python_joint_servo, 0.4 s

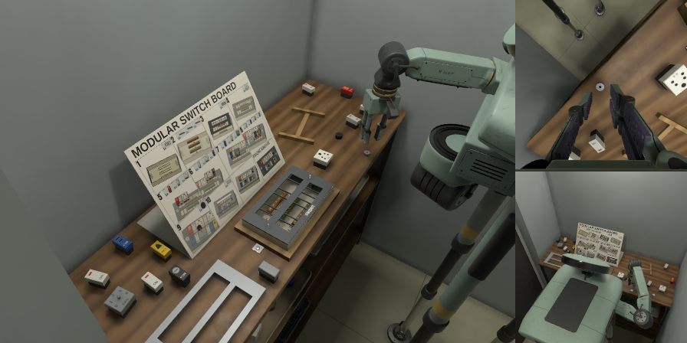R joints 111 102 -67 137 -64 96 -105, 457 -189 880, 0 0 -100, 71 71 0, 29. Torso joints 561. Base. Camera 235 741 1566, 41 -60 -69, -82 -57 1
arm.servo_j([1.938, 1.787, -1.161, 2.383, -1.124, 1.681, -1.838])
arm.gripper.move(0.029)
torso.move(0.561)
base.move(0.000, 0.000, 0.000)

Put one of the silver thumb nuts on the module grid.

arm.servo_j([1.937, 1.785, -1.170, 2.389, -1.136, 1.675, -1.834])
torso.move(0.559)
